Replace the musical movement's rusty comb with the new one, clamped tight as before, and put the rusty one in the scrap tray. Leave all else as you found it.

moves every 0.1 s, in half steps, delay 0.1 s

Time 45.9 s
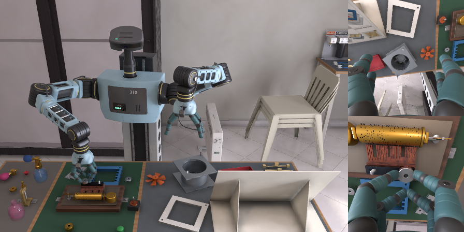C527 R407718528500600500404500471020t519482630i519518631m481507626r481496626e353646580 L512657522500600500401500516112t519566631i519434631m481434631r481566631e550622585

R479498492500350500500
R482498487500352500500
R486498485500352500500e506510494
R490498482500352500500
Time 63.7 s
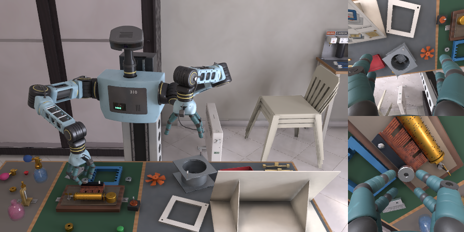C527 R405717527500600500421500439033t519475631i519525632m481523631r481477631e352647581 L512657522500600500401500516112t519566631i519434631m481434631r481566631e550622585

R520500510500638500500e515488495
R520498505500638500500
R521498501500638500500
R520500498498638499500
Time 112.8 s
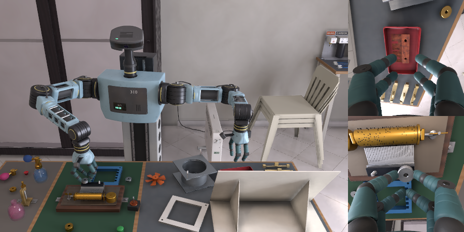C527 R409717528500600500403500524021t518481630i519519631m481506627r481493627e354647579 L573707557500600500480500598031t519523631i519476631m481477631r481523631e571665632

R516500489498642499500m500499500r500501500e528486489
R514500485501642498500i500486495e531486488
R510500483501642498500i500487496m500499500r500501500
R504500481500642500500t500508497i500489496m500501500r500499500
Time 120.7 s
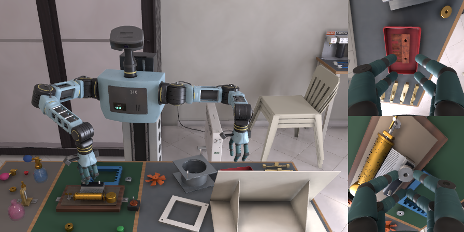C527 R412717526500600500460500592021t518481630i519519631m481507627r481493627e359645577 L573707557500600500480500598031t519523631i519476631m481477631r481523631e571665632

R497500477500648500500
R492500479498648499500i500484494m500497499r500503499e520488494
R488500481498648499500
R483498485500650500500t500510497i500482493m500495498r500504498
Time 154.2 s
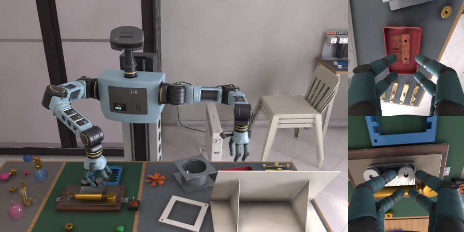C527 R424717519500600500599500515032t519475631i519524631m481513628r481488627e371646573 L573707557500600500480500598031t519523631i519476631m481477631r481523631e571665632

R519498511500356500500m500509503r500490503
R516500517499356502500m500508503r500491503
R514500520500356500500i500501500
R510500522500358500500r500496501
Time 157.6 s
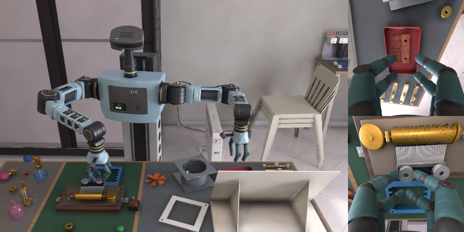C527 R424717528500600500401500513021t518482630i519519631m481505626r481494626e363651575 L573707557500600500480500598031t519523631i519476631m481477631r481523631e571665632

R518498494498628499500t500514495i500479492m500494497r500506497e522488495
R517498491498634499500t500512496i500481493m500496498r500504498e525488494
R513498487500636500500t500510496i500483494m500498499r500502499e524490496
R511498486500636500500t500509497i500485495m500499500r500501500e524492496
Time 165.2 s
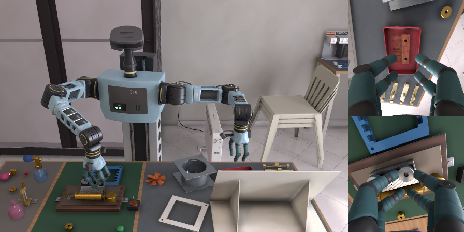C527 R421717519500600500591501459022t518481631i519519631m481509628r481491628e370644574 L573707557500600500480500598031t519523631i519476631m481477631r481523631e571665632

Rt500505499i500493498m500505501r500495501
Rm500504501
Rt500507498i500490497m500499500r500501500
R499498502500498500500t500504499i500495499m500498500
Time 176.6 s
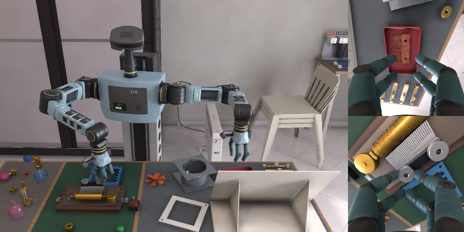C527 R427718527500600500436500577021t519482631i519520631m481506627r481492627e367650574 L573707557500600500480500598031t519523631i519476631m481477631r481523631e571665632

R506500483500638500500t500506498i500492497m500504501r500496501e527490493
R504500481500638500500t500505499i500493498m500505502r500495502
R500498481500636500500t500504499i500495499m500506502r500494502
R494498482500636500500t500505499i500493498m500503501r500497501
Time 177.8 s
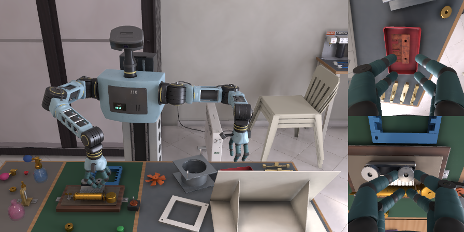C527 R422718519500600500598500482022t518482631i519520631m481508628r481490628e370646573 L573707557500600500480500598031t519523631i519476631m481477631r481523631e571665632

R489498510500570500500t501505499i499495499m500505502r500495502
R496498507t501504499i499496499m500505502r500495502
Rt501505499i499493498m500502501r500498501
R499500502500502500500i499493498m500501500
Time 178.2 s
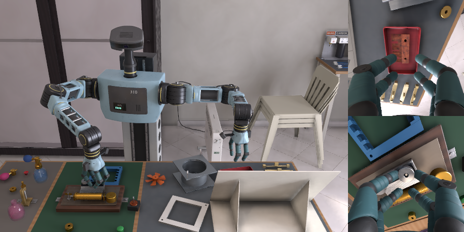C527 R421718520500600500588501453023t518481632i519520631m481512630r481485630e370644574 L573707557500600500480500598031t519523631i519476631m481477631r481523631e571665632

Ri499494498
Ri499495498m500501500r500499500
R499498502t500502499i499497499
Rt500499500i500499500m500499500r500501500
R499496502t500498500i500502500m500502500r500498500
Rt500496500i500504500m500504500r500496500
R499486502500498500500t500492500i500509500m500511501r500491501
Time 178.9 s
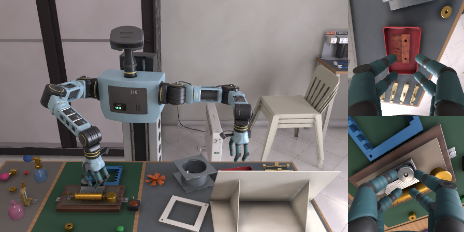C527 R421718520500600500588501453029t518478632i519523631m481515630r481483630e370644574 L573707557500600500480500598031t519523631i519476631m481477631r481523631e571665632

R498470503500494500500t501494499i500505500m500511501r500491501
R496444502500486500500t501497499i500502500m500509501r500493501
R494418506500478500500
R477402514500468500500
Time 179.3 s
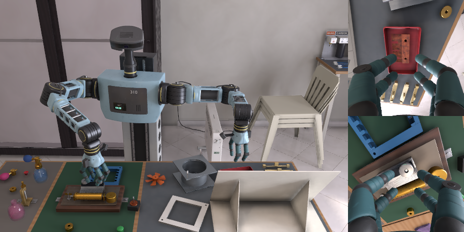C527 R421710520500600500591501459037t519473631i519527631m481525631r481475631e369641575 L573707557500600500480500598031t519523631i519476631m481477631r481523631e571665632

R452400529500462500500r500498500
R426410542500458500500m500501500
R412424549500460500500r500499500
R414440549500464500500
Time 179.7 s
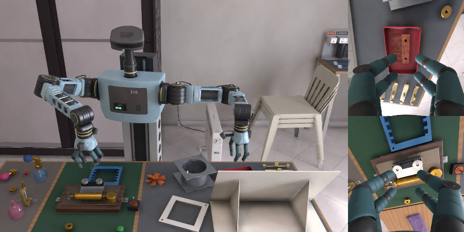C527 R411694525500600500598500482037t519473631i519527631m481526631r481474631e358634582 L573707557500600500480500598031t519523631i519476631m481477631r481523631e571665632

R430456539502474501500
R454472526502482501500
R477486514
hold
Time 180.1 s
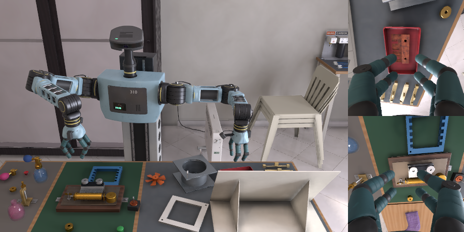C527 R402688530500600500600500494037t519473631i519527631m481526631r481474631e350632587 L573707557500600500480500598031t519523631i519476631m481477631r481523631e571665632

R495498504
hold
hold
hold
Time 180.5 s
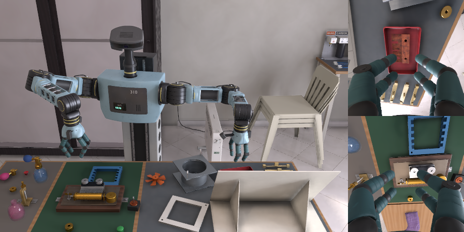C527 R401688530499600500600501495037t519473631i519527631m481526631r481474631e350632587 L573707557500600500480500598031t519523631i519476631m481477631r481523631e571665632

hold
hold
hold
hold
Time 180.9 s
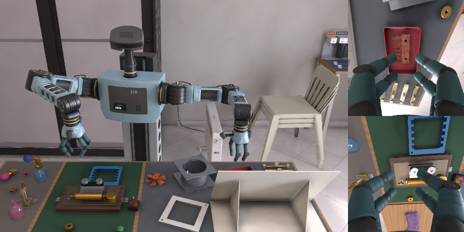C527 R401688530499600500600501495037t519473631i519527631m481526631r481474631e350632587 L573707557500600500480500598031t519523631i519476631m481477631r481523631e571665632

hold
hold
hold
hold
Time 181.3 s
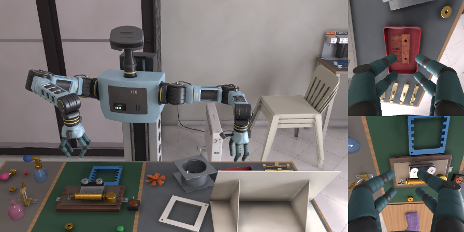C527 R401688530499600500600501495037t519473631i519527631m481526631r481474631e350632587 L573707557500600500480500598031t519523631i519476631m481477631r481523631e571665632

done
